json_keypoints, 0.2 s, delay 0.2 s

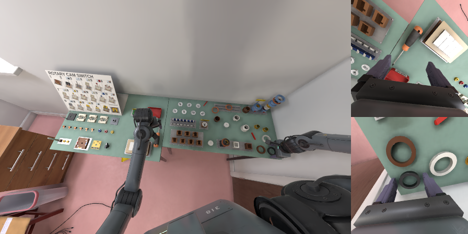R 87 -659 15, -9 -15 -99, 86 -51 0, 68. L 461 46 126, 0 0 -100, 0 100 0, 94. Base. Camera 215 -19 820, 37 -13 -92, -33 -94 0
{"right": {"points": [97.4, -641.8, 133.7, 49.3, -636.7, 15.3, 125.2, -682.1, 15.5]}, "left": {"points": [461.1, 45.7, 246.0, 461.1, 102.8, 126.0, 461.1, -11.2, 126.0]}, "base": [0.0, 0.0, 0.000]}

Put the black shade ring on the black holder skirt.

{"right": {"points": [97.8, -641.1, 132.7, 59.6, -643.4, 14.5, 114.9, -676.4, 14.8]}, "left": {"points": [461.1, 45.7, 246.0, 461.1, 102.7, 126.0, 461.1, -11.3, 126.0]}, "base": [0.0, -0.1, 0.000]}
